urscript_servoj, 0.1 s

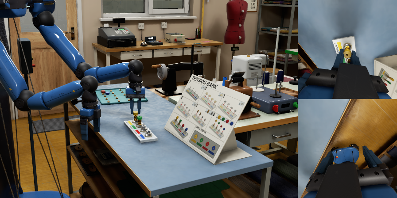R joints -9 23 91 0 -114 9, 555 -139 47, 0 0 -100, 0 -100 0, 94. L joints -8 40 67 0 -107 118, 652 138 76, 0 0 -100, 94 35 0, 24. Torso joints 690. Base. Camera 1311 -1420 652, -34 90 -29, 93 36 1
servoj([-0.1590, 0.4035, 1.5853, -0.0001, -1.9891, 0.1591]) # right
rq_move(0) # right
servoj([-0.1344, 0.7022, 1.1667, 0.0007, -1.8685, 2.0663]) # left
rq_move(189) # left
set_torso([0.690])
set_base([0.000, 0.000, 0.0000])

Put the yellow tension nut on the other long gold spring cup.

servoj([-0.1588, 0.4044, 1.5839, 0.0000, -1.9888, 0.1589]) # right
servoj([-0.1343, 0.7023, 1.1626, 0.0010, -1.8649, 1.5856]) # left
rq_move(201) # left
set_base([0.000, 0.000, 0.0001])
